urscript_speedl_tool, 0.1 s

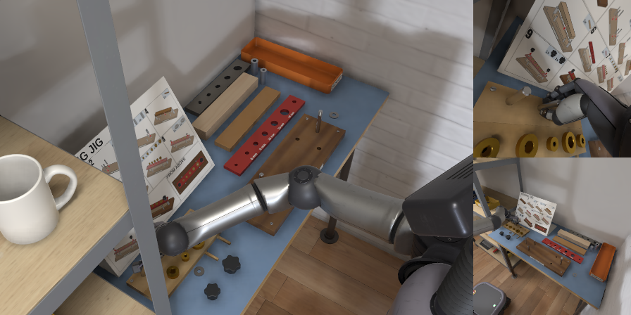R -185 1072 669, 0 100 0, -46 0 89, 7, tips 13 28 104, 20 47 106, 5 47 105, -8 34 55. Base. Camera 1113, 0 74 67, 100 0 0

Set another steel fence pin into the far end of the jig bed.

speedl(in_tool([-0.005, 0.001, -0.070, 0.00, 0.00, 0.00]), a=5)
rq_move(255)
set_thumb([0.000, 0.000, 0.000])
set_index([0.000, 0.000, 0.000])
set_middle([0.000, 0.000, 0.000])
set_ring([0.000, 0.000, 0.000])
set_base([0.000, 0.000, 0.00])
